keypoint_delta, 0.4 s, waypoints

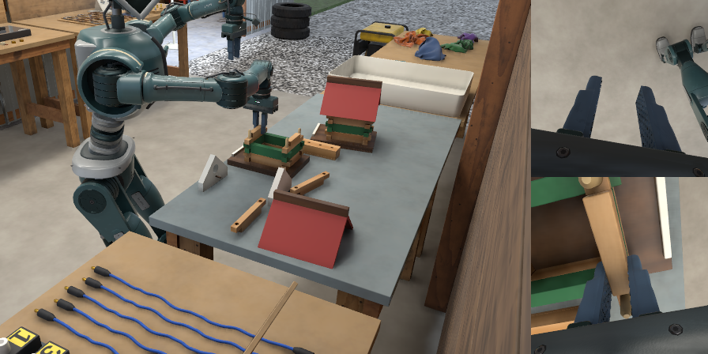R 2 631 1551, 0 100 0, -90 0 44, 17. L -105 454 1853, -1 100 0, -45 0 -89, 35. Base. Camera 736, 2 47 89, 100 -4 0

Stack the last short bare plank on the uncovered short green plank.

R500500500516500492484500508 L500500500 B500500500
